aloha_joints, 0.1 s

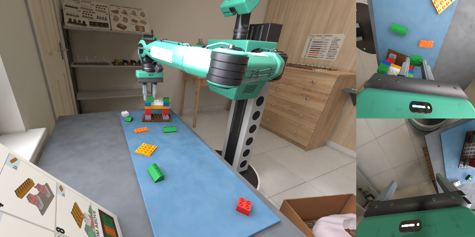R joints 100 67 -90 123 -82 96 -113, 464 -320 192, 0 -2 -100, 18 98 -1, 110. L joints 92 25 -87 99 92 -94 -18, 566 48 163, 0 0 -100, 100 -3 0, 30. Torso joints 514. Base. Camera 776 788 401, -40 -82 -40, -91 42 6
[1.604, 0.429, -1.510, 1.720, 1.610, -1.638, -0.311, 0.28, 1.743, 1.176, -1.568, 2.155, -1.438, 1.680, -1.972, 1.00, 0.514, 0.000, 0.000, 0.000]

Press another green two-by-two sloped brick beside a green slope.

[1.622, 0.296, -1.504, 1.662, 1.626, -1.647, -0.339, 0.17, 1.740, 1.177, -1.569, 2.156, -1.440, 1.677, -1.973, 1.00, 0.515, 0.000, 0.000, 0.000]
